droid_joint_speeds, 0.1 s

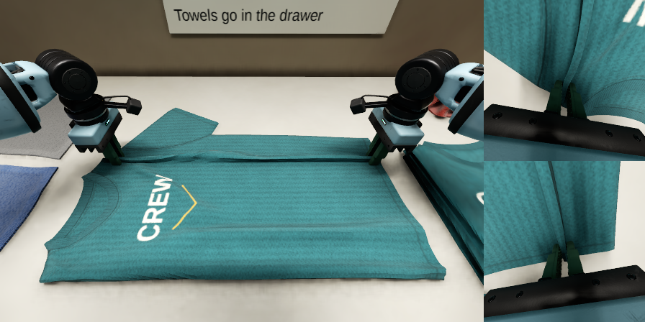R joints 120 47 -90 83 89 -88 -54, 592 -314 815, 0 1 -100, 100 0 0, 11. L joints 124 45 -95 84 91 -85 -51, 592 298 814, 0 0 -100, -100 1 0, 10. Torso joints 314. Base. Head 0 48. Camera 221 0 1213, 67 0 -74, 0 -100 0

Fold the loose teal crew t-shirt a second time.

[0.01, 0.04, -0.01, 0.10, -0.04, 0.00, 0.06, 0.93, 0.00, 0.01, 0.00, 0.00, 0.03, -0.03, -0.01, 0.93, 0.000, 0.000, 0.000, 0.00, 0.00, 0.00]
